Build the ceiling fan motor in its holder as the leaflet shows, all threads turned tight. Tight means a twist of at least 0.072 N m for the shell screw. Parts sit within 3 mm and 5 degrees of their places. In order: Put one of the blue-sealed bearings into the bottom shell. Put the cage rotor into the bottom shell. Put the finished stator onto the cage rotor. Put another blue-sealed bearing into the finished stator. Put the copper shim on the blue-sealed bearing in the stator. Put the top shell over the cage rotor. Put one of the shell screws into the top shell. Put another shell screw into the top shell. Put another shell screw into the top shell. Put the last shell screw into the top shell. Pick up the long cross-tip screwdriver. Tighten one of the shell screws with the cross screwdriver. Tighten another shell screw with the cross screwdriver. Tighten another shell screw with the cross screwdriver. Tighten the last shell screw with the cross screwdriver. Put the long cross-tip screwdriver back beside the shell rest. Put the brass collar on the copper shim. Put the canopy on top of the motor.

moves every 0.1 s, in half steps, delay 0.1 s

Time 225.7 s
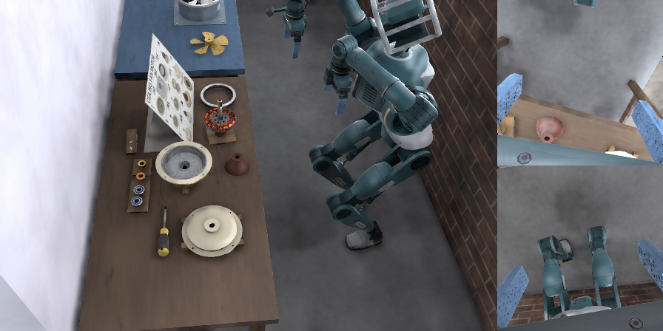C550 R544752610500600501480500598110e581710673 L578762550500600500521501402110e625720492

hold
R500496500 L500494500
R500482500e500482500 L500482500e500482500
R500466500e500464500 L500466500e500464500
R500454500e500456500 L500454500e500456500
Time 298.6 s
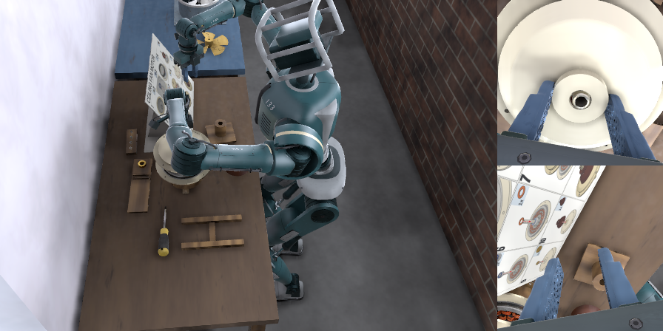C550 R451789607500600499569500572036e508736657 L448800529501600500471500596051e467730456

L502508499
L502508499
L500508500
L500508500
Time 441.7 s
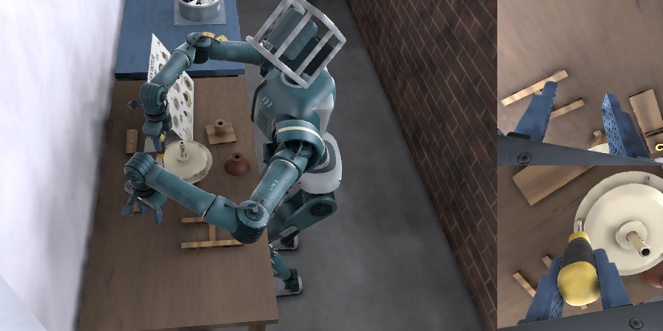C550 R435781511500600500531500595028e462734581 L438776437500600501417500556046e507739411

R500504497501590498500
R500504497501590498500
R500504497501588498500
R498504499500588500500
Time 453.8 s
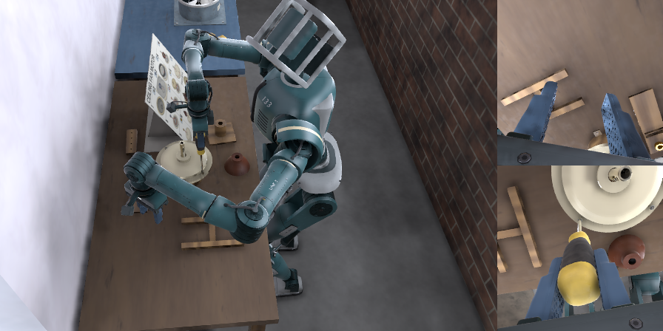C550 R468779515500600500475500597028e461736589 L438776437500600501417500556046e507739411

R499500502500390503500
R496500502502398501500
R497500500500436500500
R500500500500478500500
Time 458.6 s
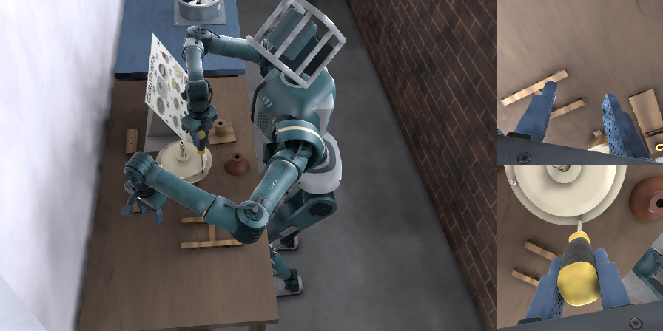C550 R468779514500600500558500581028e462733588 L438776437500600501417500556046e507739411

R499500504500388500500
R500500503499388502500
R499500502500388503500
R499500502502388501500e500496503
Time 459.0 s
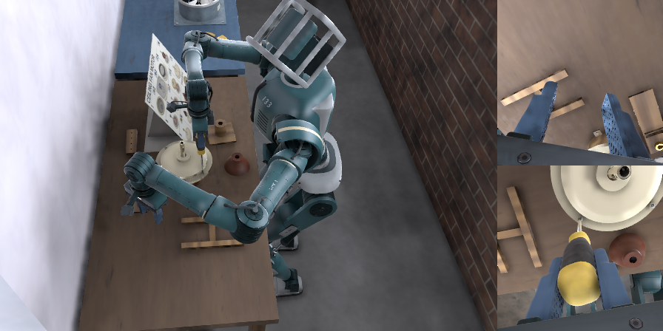C550 R468779515500600500476500597028e461737589 L438775437500600501417500556046e507739411

R499500502500388500500e502484504
R499498502500396500500
R499500502499436502500
R498500499500478500500
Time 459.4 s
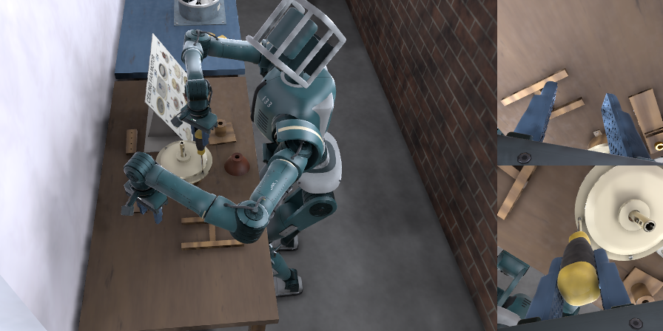C550 R468779515500600500412500548028e461737589 L438775437500600501417500556046e507738411

hold
hold
R499508502
R499514502500508500500
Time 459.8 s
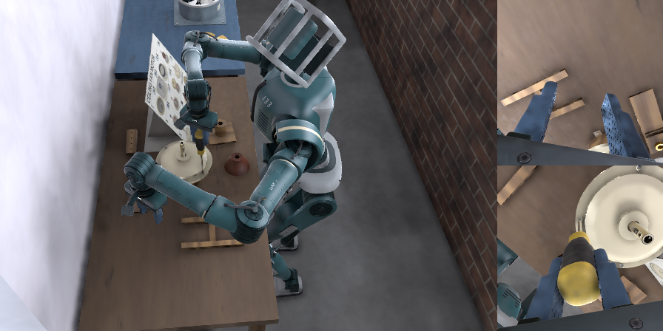C550 R468779515500600500408500539028e461737589 L438776437500600501417500556046e507738411

R500510500500548500500
R501504498500592500500
R501504498500610500500
R501504498500614500500
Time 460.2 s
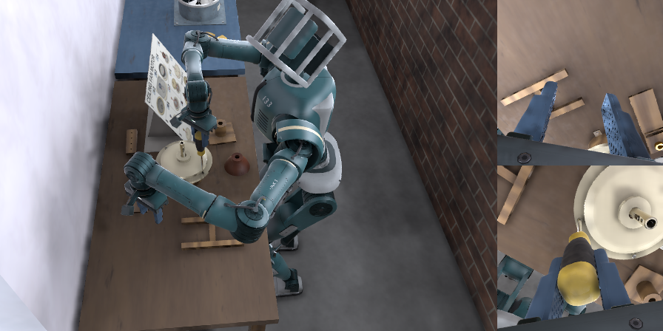C550 R468781515500600500427500569028e461737589 L438775437500600501417500556046e507738411

R501504498500614500500
R500504497500614500500
R500504497500616500500e506476502
R500504497500616500500
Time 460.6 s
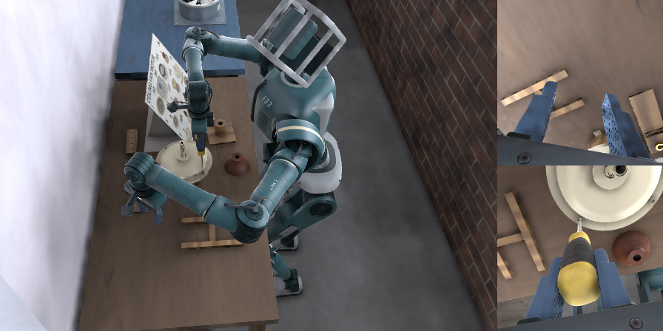C550 R468781515500600500505500600028e461734589 L438776437500600501417500556046e507738411

R498504499500614500500
R497504498500614500500
R497506498501614498500
R497506498500614500500
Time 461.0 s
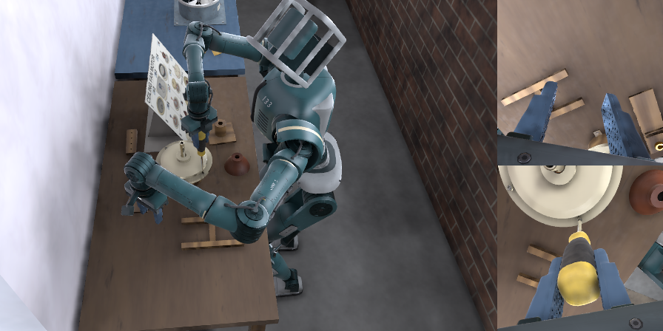C550 R468781514500600500579500561028e463729589 L438775437500600501417500556046e507738411

R497506500500614500500
R497506500500614500500e510472503
R497506500500616500500
R497506500500616500500
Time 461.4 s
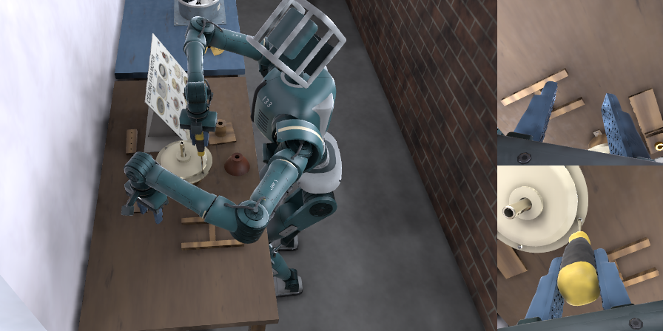C550 R467781514500600500600500490028e465724589 L438775437500600501417500556046e507739411

R496506502500614500500
R498506503500614500500
R498506503500614500500
R499506502500614500500e518466496
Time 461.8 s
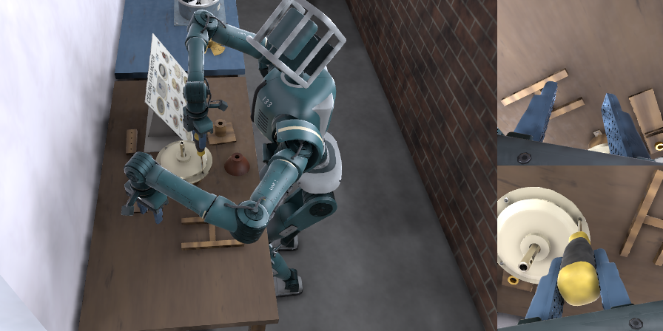C550 R467781515500600500547500412028e467718589 L438775437500600501417500556046e507739411

R499506502501614498500
R500504503500606500500
R502498501502562501500
R500492500500506503500
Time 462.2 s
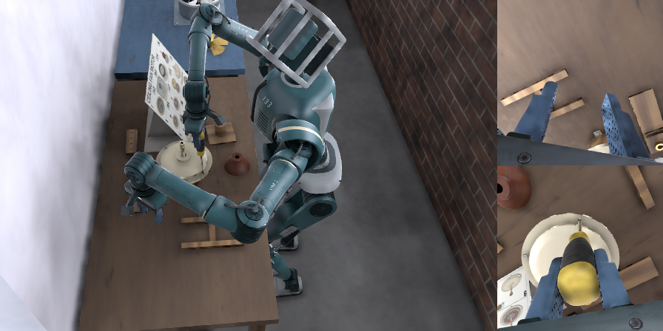C550 R467781515500600500466500406028e471711589 L438776437500600501417500556046e507739411

R501490498500450503500
R501494498502408501500
R500500497502392501500
R500500497500388500500
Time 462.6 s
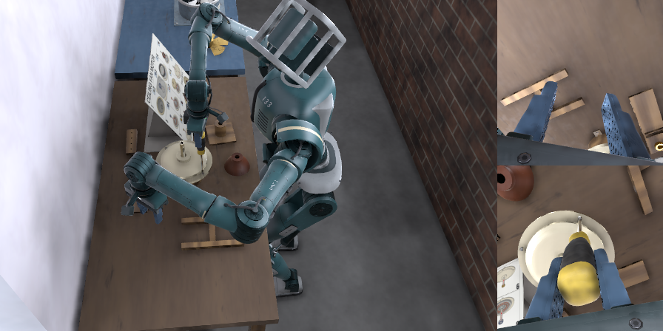C550 R467779515499600500495500400028e470713589 L438775437500600501417500556046e507739411

R501500498500388500500
R502500497500388500500
R502500497502388501500
R503500500502388501500e491520499
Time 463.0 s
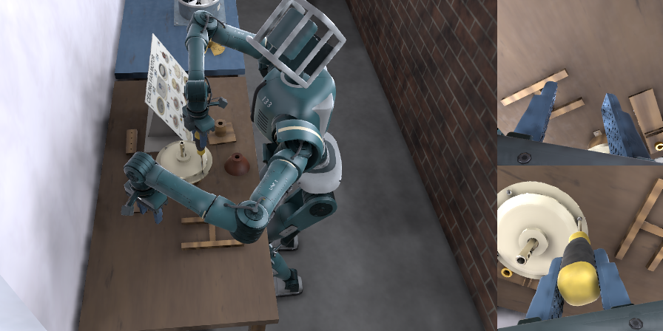C550 R467780514500600500572500431028e466720589 L438775437500600501417500556046e507739411

R503500500500388500500
R503500500500388500500
R502500501502390501500
R502500501500390500500
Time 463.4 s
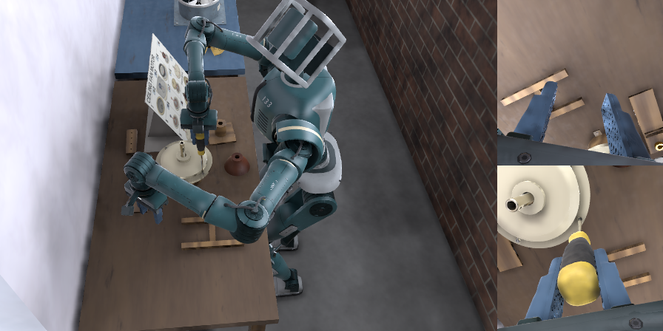C550 R467780514499600500600501510028e464725589 L438776437500600501417500556046e507738411

R502500501500388500500
R502500501502388501500
R503500502502388501500
R500500503500388500500e496514502
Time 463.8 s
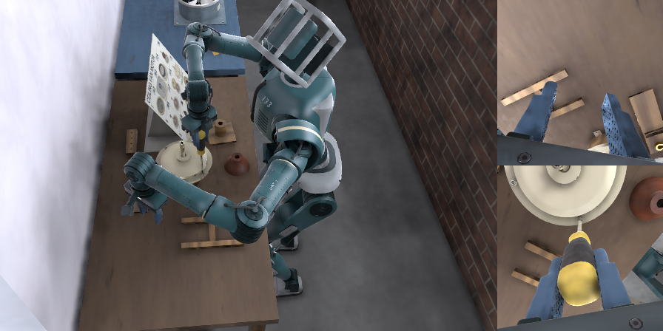C550 R468780514499600500558500581028e462730589 L438776437500600501417500556046e507738411

R500500503500388500500
R500500503502388501500
R499500502502388501500
R499498502500388500500
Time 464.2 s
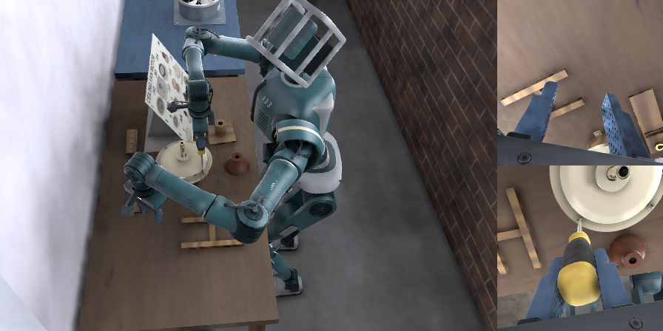C550 R468780515499600500477500597028e461734589 L438776437500600501417500556046e507738411

R498500503500388500500
R496500502499396502500
R499500502502436501500
R500500500502478501500
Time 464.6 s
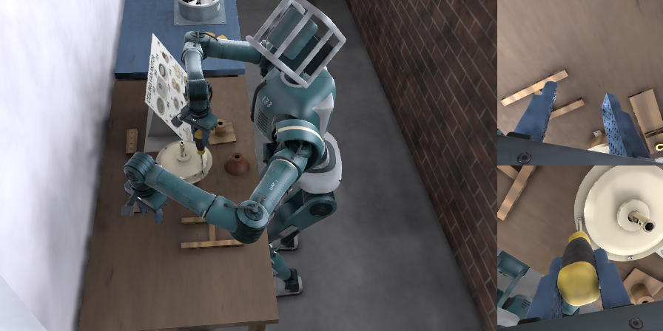C550 R468780515500600500412500548028e461738589 L438776437500600501417500556046e507738411

hold
hold
R501506498
R502512497500508500500
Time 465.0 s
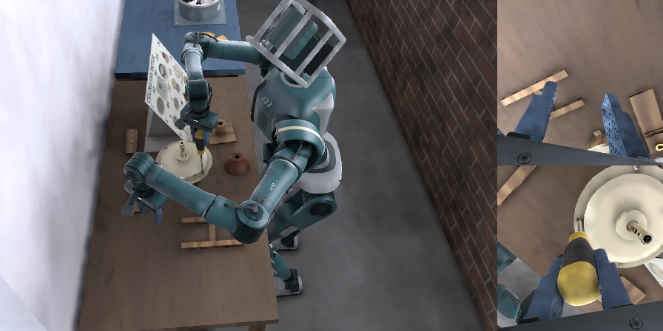C550 R467780515499600500408499539028e461738589 L438776437500600501417500556046e507738411

R504508498498548499500
R503504500498590499500
R502504497498610499500
R502504497498614499500
